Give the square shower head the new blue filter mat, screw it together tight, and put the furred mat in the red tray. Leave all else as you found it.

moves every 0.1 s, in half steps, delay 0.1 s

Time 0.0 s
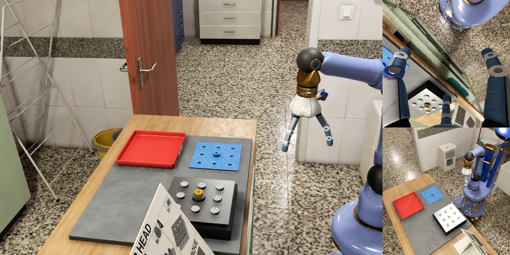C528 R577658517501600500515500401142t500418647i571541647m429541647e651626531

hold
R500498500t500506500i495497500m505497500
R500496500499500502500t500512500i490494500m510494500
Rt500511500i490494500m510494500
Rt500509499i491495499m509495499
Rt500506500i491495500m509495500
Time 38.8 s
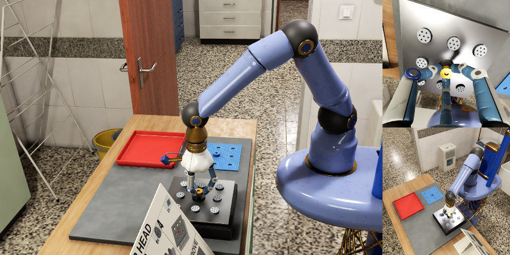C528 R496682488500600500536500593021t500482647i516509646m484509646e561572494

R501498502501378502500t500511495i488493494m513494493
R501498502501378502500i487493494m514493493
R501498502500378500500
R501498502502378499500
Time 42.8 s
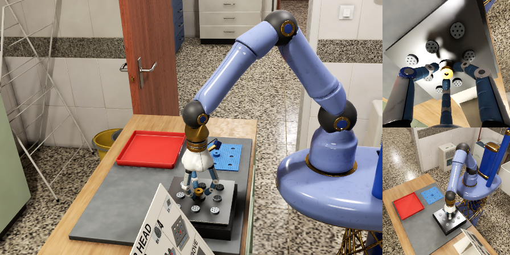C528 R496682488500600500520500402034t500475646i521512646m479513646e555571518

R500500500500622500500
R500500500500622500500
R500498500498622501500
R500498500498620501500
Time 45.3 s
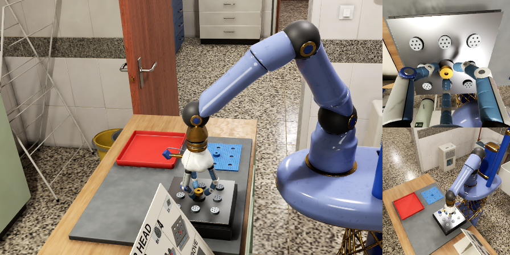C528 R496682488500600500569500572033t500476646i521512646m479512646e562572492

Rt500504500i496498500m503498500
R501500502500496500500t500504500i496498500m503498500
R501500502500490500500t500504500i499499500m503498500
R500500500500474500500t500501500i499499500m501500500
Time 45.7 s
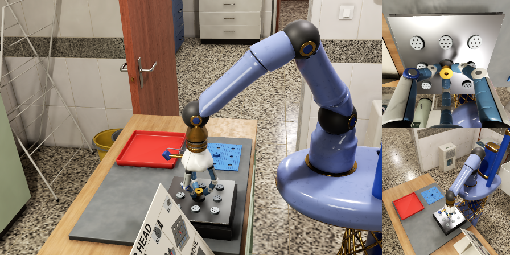C528 R496682488500600500566500575024t500481646i517510647m482510646e562572492

R500500500500452500500t500505498i494497497m506497497
R500500500500420500500t500509495i489494494m511494494
R501498502502394499500t500510495i488493494m512494494
R501498502502382499500t500510495i488492494m513494494
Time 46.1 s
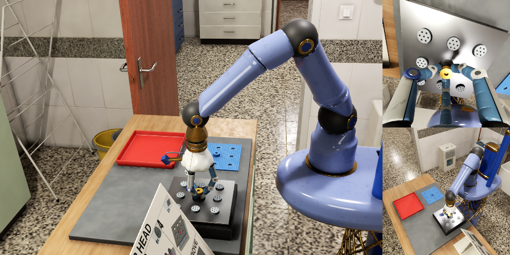C528 R496682488500600500536500593022t500481646i516509646m483509646e562571495

R501498502500378500500
R501498502500378500500i488493494
R499498503500378500500
R499498503500378500500
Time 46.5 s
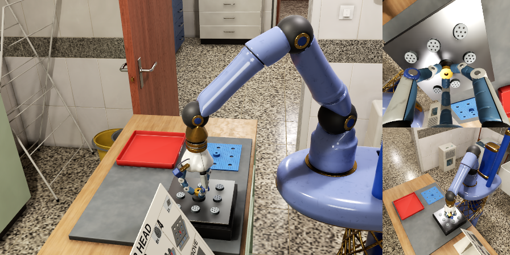C528 R496682488500600500451500587021t500481646i516508646m484508646e560571501

R499498503500378500500
R499498503501378502500
R499498503501378502500
R498498501500378500500
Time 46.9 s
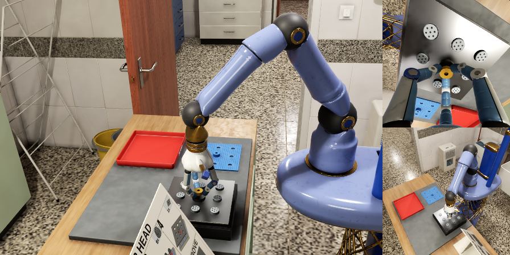C528 R496682488500600500402500517021t500481646i516508646m484508646e559570506

R498498501502378499500e493500518
R498498501502378499500
R498498501500378500500
R498498501500378500500
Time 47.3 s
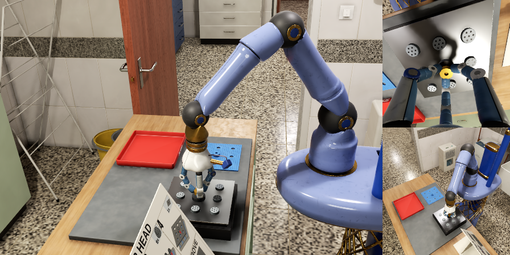C528 R496682488500600500425500434021t500481646i516509646m484508646e557570511

R500498500501378502500
R500498500501378502500
R500498500500378500500
R500500500502378499500
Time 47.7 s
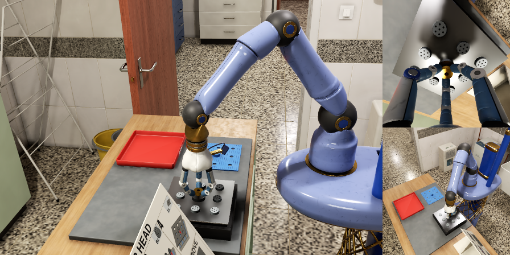C528 R496682488500600500503500400021t500482646i516508646m484509646e555571517

R500500500502380499500
R501500502500378500500
R501498502500380500500
R500498500500390500500
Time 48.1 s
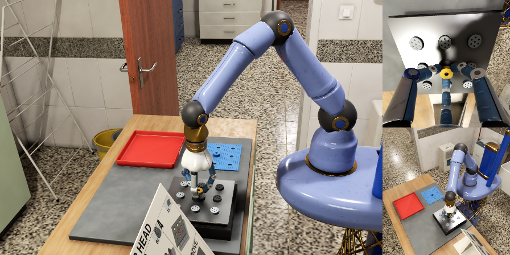C528 R496682488500600500580500440021t500482646i516508646m484509646e553572523

R500500500500406500500
R500500500500442500500
hold
Rt500508496i490495495m510494495
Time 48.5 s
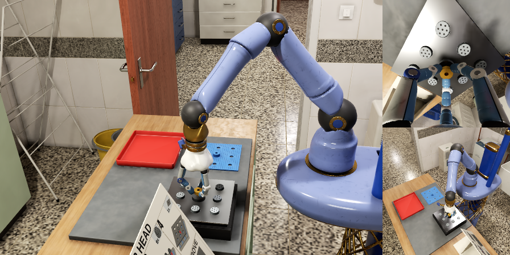C528 R496682488500600500600500501021t500482646i516508646m484509646e551574528

Rt500507497i491497496m508496496
R501496502
R503482501m508495496
R501466502i492496496
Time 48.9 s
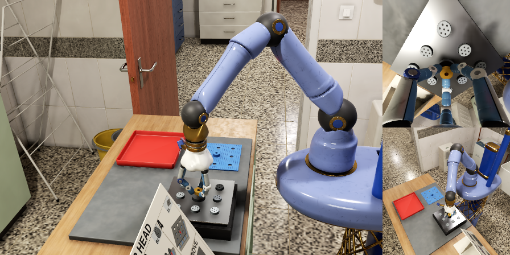C528 R496681488500600500600500502021t500482646i516509646m483510646e551574528

R492460517500508500500
R481466537500520500500
R471484559500530500500
R462500573500540500500
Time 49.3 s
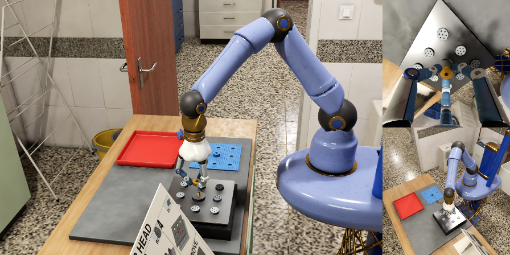C528 R494674492500600500600500496021t500482646i516509646m483509646e554572529

R454510588500548500500
R445514603500556500500
R444516610500560500500
R444516610501560502500i490495495m510494495
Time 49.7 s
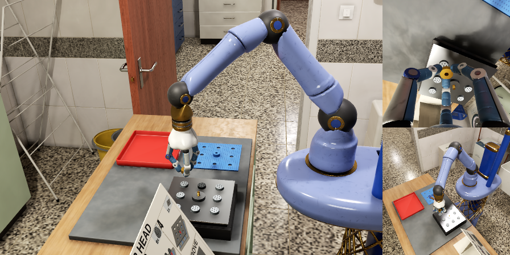C528 R484676509500600500593500463021t500482646i516509646m483509646e552575535

R448518601501554502500t500509496i489494494m512494494
R454526590501548502500t500510496i488493494m513493493
R466546567501536502500
R477564543501524502500i488494494
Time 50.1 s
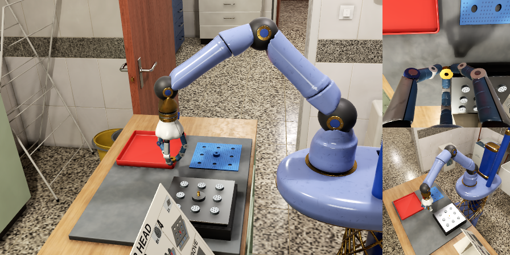C528 R474680531500600500571499429021t500482646i516509646m483509646e546582541

R488574518
R495572504
R499554498
R502534499
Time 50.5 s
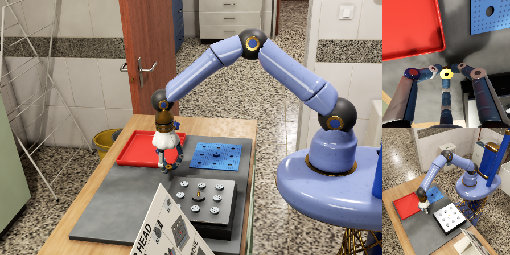C528 R470695536500600500563499422020t500482646i516509646m484510646e540590544

R503516501
R502506499t500506497i492497496m508495496
hold
hold
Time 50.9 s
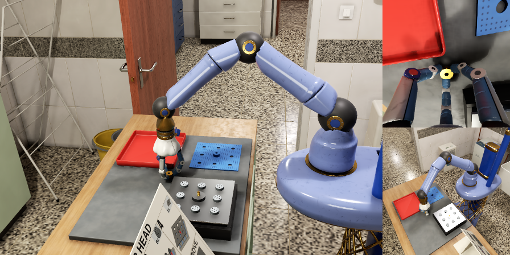C528 R470699536500600500563500422021t500482646i516509646m484510646e538592544

Rt500505498i493497497m506496497
R500496500t500502499i498499499m502499499
Rt500499500i501500500m500501500
R501494502500502500500t500499500i501500500m499501500
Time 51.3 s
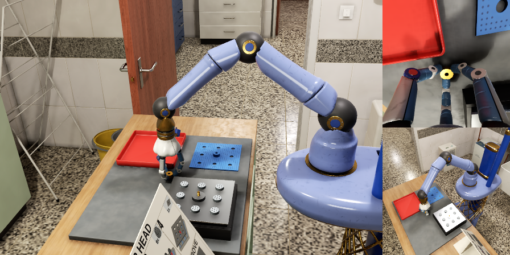C528 R471699536500600500563500422022t500482646i516509646m483510646e538592544

R502480504t500498500i502501500m499501500
R509464505500506500500t500498500i502501500m498501500
R528464518500520500500t500494500i505503500m495502500
R550476535500538500500t500493500i506503500m495503500
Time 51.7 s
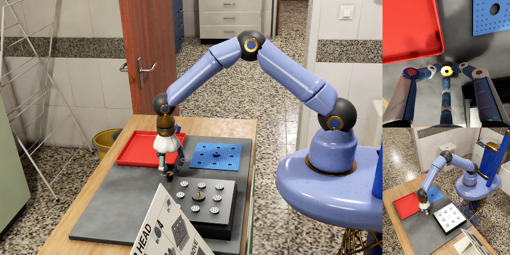C528 R471695537500600500561500421026t500480646i518510646m481511646e540589544

R572488549499554498500i505503500
R587496558499564498500
R594498565499570498500
R598500568499572498500t500499501
